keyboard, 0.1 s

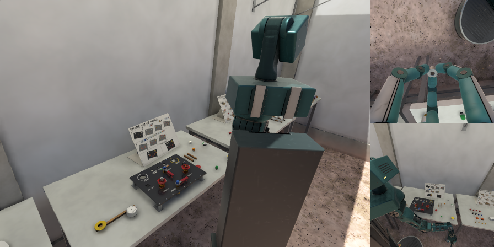R 562 818 1015, 0 100 0, -99 0 -10, 15, tips 0 -15 152, 14 8 152, -14 8 152. Base. Camera 899, 2 42 91, 100 -4 0

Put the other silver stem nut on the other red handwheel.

> a22 r4 w2 q1 x15
